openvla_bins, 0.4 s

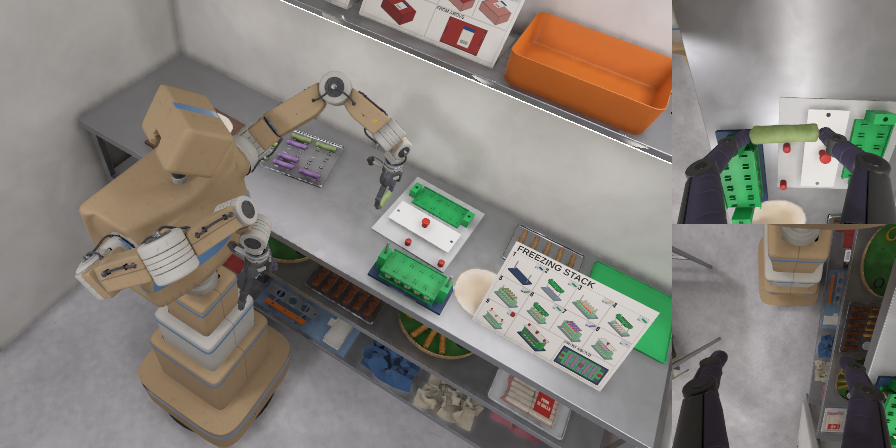R -208 166 1348, -9 62 78, 52 -64 57, 126, tips 0 -74 146, 0 74 147. L 163 -90 1677, -9 62 78, 52 -64 57, 77, tips 0 48 146, 0 -46 147. Base. Camera 1414, 9 -62 -78

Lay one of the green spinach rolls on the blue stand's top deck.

128 128 128 128 128 128 255 128 128 128 128 128 128 129 128 128 127 128 129 123 128 125 128 128 133 128 128 128 128
